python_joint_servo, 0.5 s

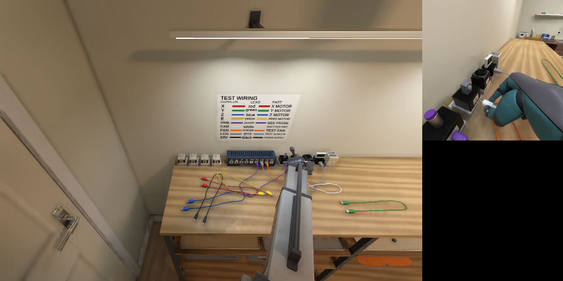R joints 43 75 160 -34 -35 95, 592 -563 894, 54 -14 -83, -26 -96 -1, 0, tips 17 37 122, 16 61 122, 7 33 71, -8 29 64, -17 31 57. Torso joints 714. Base. Camera 35 144 1704, 74 -23 -64, -30 -95 0
arm.servo_j([0.752, 1.317, 0.160, -0.592, -0.613, 1.656])
arm.gripper.move(0.000)
arm.move_thumb(0.017, 0.037, 0.122)
arm.move_index(0.016, 0.061, 0.122)
arm.move_middle(0.007, 0.033, 0.071)
arm.move_ring(-0.008, 0.029, 0.064)
arm.move_little(-0.017, 0.031, 0.057)
torso.move(0.714)
base.move(0.000, 0.000, 0.000)

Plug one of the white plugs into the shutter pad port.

arm.servo_j([0.747, 1.319, 0.166, -0.595, -0.617, 1.662])
arm.gripper.move(0.001)
arm.move_thumb(0.017, 0.044, 0.119)
arm.move_index(0.017, 0.054, 0.121)
arm.move_middle(0.007, 0.033, 0.072)
arm.move_ring(-0.009, 0.030, 0.064)
arm.move_little(-0.017, 0.031, 0.058)
